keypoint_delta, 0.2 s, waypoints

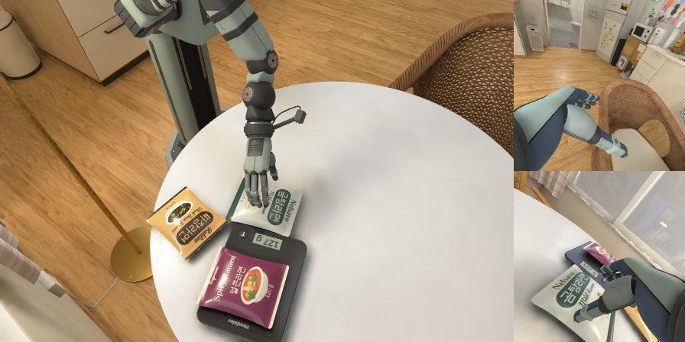R -21 650 441, 17 94 -29, -30 -23 -93, 77, tips 12 -4 105, 18 86 105, 3 87 105, -11 86 102. L 372 505 1061, 55 51 -66, -65 -23 -72, 81, tips 13 10 103, 18 -89 104, 3 -89 105, -11 -90 102. Camera 1449, -6 80 60, 100 7 0

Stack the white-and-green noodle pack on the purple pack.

R532497542441507451447473478t500501499i500497501m500494500r500496500 L500500500500500500500500500
